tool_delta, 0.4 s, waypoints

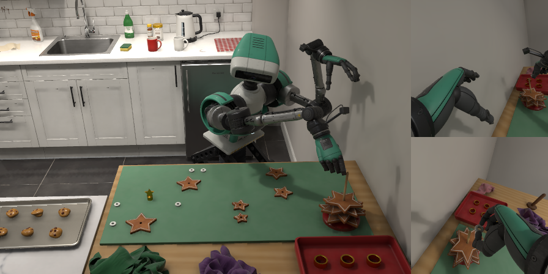R 440 863 1285, 42 91 -1, -2 0 -100, 7, tips 18 32 106, 18 63 107, 6 44 68, -10 42 60, -22 41 54. L 516 702 1674, 9 77 -63, -64 53 56, 96, tips 15 12 123, 21 -106 124, 4 -106 125, -12 -107 122, -28 -104 102. Base. Camera 1093, -1 49 87, 100 3 0

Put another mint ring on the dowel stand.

R517492510500500500497t500502499i500498499m500500500r500500500l501500499 L500500500t500500500 B500500500
